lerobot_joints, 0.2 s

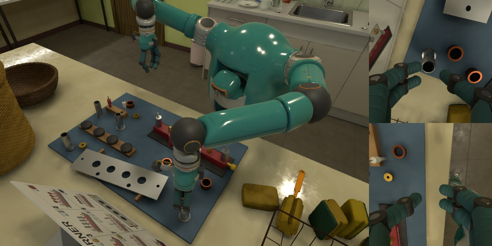R joints 91 89 -51 126 -66 100 44, 341 -267 190, 0 1 -100, -95 -32 -1, 24, tips 0 -21 145, 12 21 147, -12 20 146. L joints 109 54 -93 60 -71 87 -116, 604 259 119, 0 1 -100, -80 -60 0, 25, tips 0 22 145, 12 -21 146, -12 -21 146. Torso joints 468. Base. Camera 833 493 683, -50 -54 -67, -75 66 2
{"right_j1.pos": 91.0, "right_j2.pos": 88.9, "right_j3.pos": -50.9, "right_j4.pos": 126.3, "right_j5.pos": -65.9, "right_j6.pos": 99.6, "right_j7.pos": 44.2, "right_grip.pos": 19, "right_thumb_x.pos": 0.0, "right_thumb_y.pos": -21.3, "right_thumb_z.pos": 145.2, "right_index_x.pos": 11.5, "right_index_y.pos": 20.5, "right_index_z.pos": 146.5, "right_middle_x.pos": -11.5, "right_middle_y.pos": 19.9, "right_middle_z.pos": 146.2, "left_j1.pos": 108.9, "left_j2.pos": 53.6, "left_j3.pos": -93.3, "left_j4.pos": 60.0, "left_j5.pos": -70.8, "left_j6.pos": 86.7, "left_j7.pos": -116.2, "left_grip.pos": 20, "left_thumb_x.pos": 0.0, "left_thumb_y.pos": 21.5, "left_thumb_z.pos": 145.3, "left_index_x.pos": 11.5, "left_index_y.pos": -20.5, "left_index_z.pos": 146.3, "left_middle_x.pos": -11.5, "left_middle_y.pos": -21.0, "left_middle_z.pos": 146.0, "t1.pos": 468.4, "forward.pos": 0.0, "left.pos": 0.0, "turn_left.pos": 0.0}

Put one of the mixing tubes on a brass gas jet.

{"right_j1.pos": 87.3, "right_j2.pos": 96.2, "right_j3.pos": -49.1, "right_j4.pos": 127.1, "right_j5.pos": -64.5, "right_j6.pos": 98.9, "right_j7.pos": 32.0, "right_grip.pos": 20, "right_thumb_x.pos": 0.0, "right_thumb_y.pos": -21.5, "right_thumb_z.pos": 144.8, "right_index_x.pos": 11.5, "right_index_y.pos": 20.9, "right_index_z.pos": 146.5, "right_middle_x.pos": -11.5, "right_middle_y.pos": 19.9, "right_middle_z.pos": 146.1, "left_j1.pos": 108.8, "left_j2.pos": 53.1, "left_j3.pos": -93.3, "left_j4.pos": 59.0, "left_j5.pos": -70.9, "left_j6.pos": 86.7, "left_j7.pos": -116.7, "left_grip.pos": 20, "left_thumb_x.pos": 0.0, "left_thumb_y.pos": 21.5, "left_thumb_z.pos": 144.8, "left_index_x.pos": 11.5, "left_index_y.pos": -21.1, "left_index_z.pos": 146.2, "left_middle_x.pos": -11.5, "left_middle_y.pos": -21.6, "left_middle_z.pos": 146.1, "t1.pos": 468.4, "forward.pos": -0.2, "left.pos": 0.0, "turn_left.pos": 0.0}
